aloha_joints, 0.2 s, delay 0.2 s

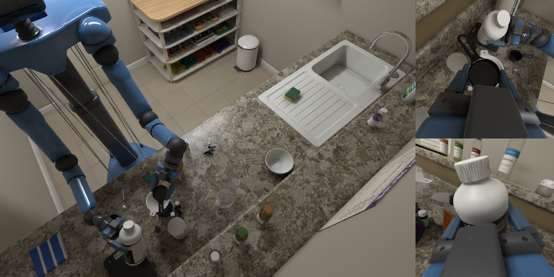R joints 2 24 68 90 -28 -118, 777 -129 167, 89 45 2, 39 -79 48, 89. L joints 2 40 80 46 -95 -54, 703 74 241, 30 -71 -64, -92 -38 0, 67. Torso joints 761. Base. Camera 1105 78 1215, -43 28 -86, 60 80 -4
[0.028, 0.704, 1.390, 0.800, -1.654, -0.950, 0.72, 0.027, 0.410, 1.182, 1.577, -0.493, -2.064, 0.94, 0.761, 0.000, 0.000, 0.000]

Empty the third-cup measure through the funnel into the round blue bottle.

[-0.024, 0.716, 1.436, 0.611, -1.642, -1.005, 0.70, 0.027, 0.406, 1.192, 1.577, -0.493, -2.065, 0.88, 0.761, 0.000, 0.000, 0.000]
